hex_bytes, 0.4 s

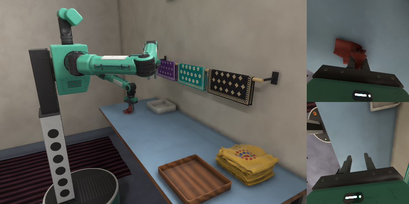R -15 274 1380, 0 100 1, 89 -1 46, 40. L -212 617 1672, -6 100 2, 90 6 -43, 15. Base. Camera 637, -1 31 95, 100 3 0

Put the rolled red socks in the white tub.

804801800800800800A288D389F5D06D9802785E8F800800800
